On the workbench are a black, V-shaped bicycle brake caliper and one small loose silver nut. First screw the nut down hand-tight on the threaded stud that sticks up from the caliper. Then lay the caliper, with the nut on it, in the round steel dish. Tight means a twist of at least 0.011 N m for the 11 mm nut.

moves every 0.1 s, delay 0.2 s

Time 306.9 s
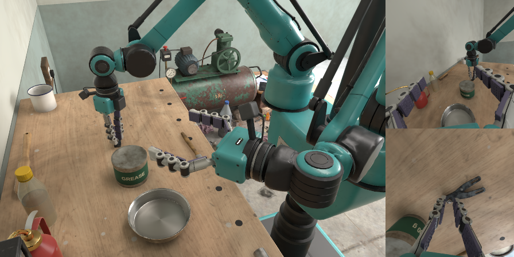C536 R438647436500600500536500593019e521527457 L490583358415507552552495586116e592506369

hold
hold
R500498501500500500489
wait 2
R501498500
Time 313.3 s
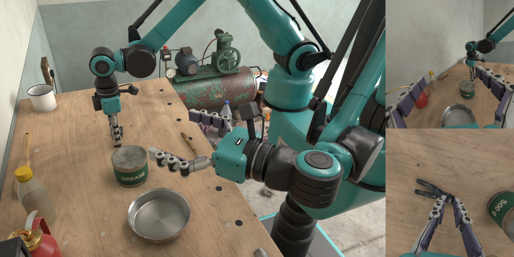C536 R438647436500600500550500413019e521527457 L490583358415507552552495586116e592506369

R501498500500430501500
R501498500500430501500
R501499500500430501500
R501499500500430500500
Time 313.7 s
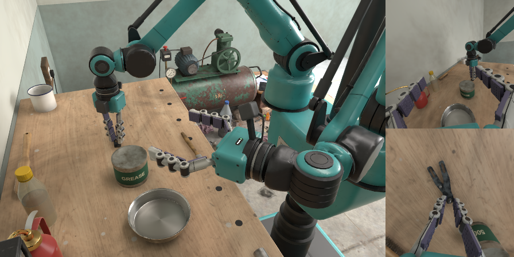C536 R438647436500600500597500476019e521527457 L490583358415507552552495586116e592506369

R500499501500429500500
R500498501500429500500
R501498501500430500500
R501498500500442500500
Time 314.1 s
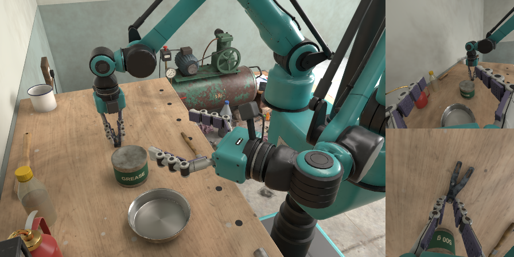C536 R438647436500600500584500554019e521527457 L490583358415507552552495586116e592506369

R501498500500463500500
hold
hold
hold
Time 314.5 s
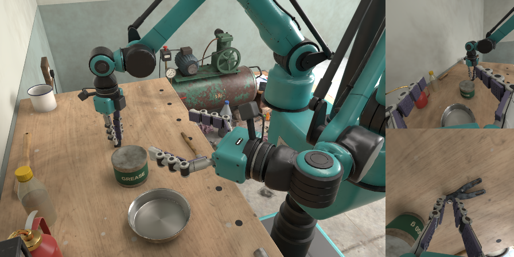C536 R438647436500600500532500595019e521527457 L490583358415507552552495586116e592506369

hold
R501498501500500501489
hold
hold
R501499500
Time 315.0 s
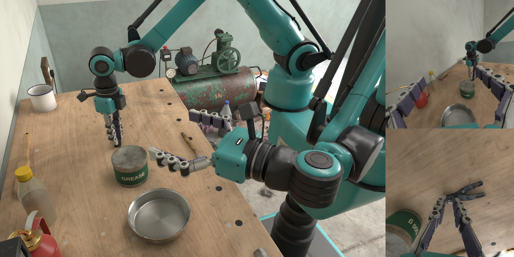C536 R438647436500600500527500596019e521527457 L490583358415507552552495586116e592506369

hold
hold
R501499500500504500497
R501499500500523500500
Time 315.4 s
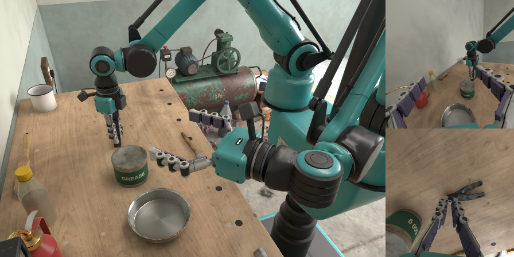C536 R438647436500600500527500596010e521527457 L490583358415507552552495586116e592506369

R501500500499544500500
R501500500499560500500
R501500500499567500500
R501500500500570499500
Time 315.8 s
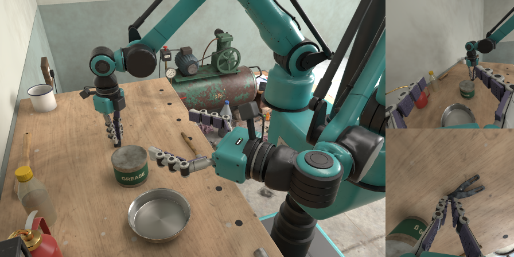C536 R438647436500600500554500584010e521527457 L490583358415507552552495586116e592506369

R501500500500571499500
R501500500500571500500
R501500500500570500500
R501500500500570500500
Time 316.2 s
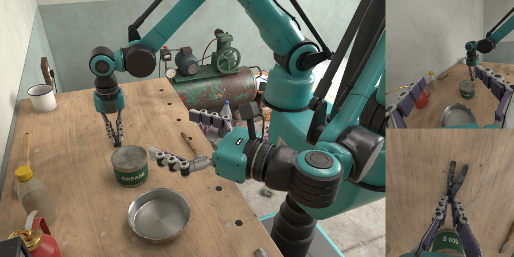C536 R438647437500600500598500520010e521527457 L490583358415507552552495586116e592506369

R500500500499570500500
R500500500499570500500
R500500500500571500500
R500500500500571500500
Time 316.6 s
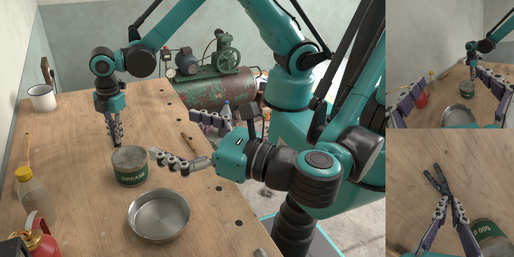C536 R438647436500600500583500444010e521527457 L490583358415507552552495586116e592506369

R500500500500571500500
R500500500500570500500
R500500500499570500500
R500500501499570500500
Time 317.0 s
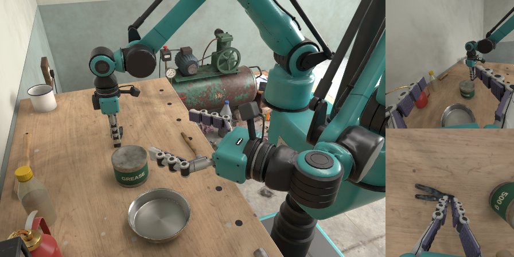C536 R438647436500600500517500401010e521527457 L490583358415507552552495586116e592506369

R501500501500571500500
R501500501500571500500
R501501501500571500500
R501501501500570500500
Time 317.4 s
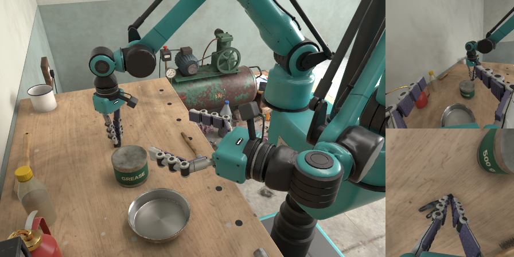C536 R438647436500600500440500420010e521527457 L490583358415507552552495586116e592506369

R501501501500570500500
R501501501500570500500
R501500501500571500500
R501500501500571500500
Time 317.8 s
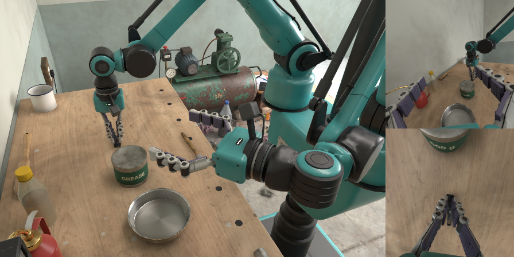C536 R438647436500600500401500487010e521527457 L490583358415507552552495586116e592506369

R501499501500567500500
R501499501500548500500
hold
R501499501500510500500
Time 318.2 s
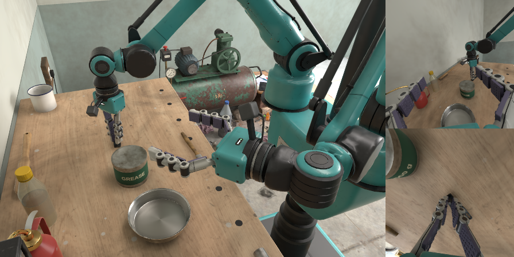C536 R438647436500600500421500561010e521527457 L490583358415507552552495586116e592506369

hold
hold
hold
R501499501500500500509
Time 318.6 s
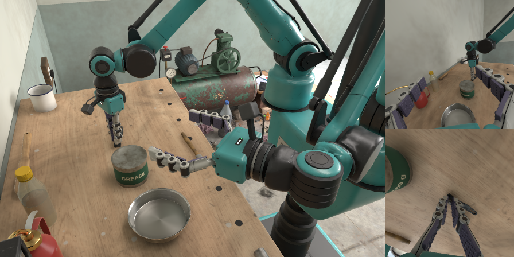C536 R438647436500600500431500572010e521527457 L490583358415507552552495586116e592506369

hold
hold
hold
R501499500500488500500
R501498500500466500500
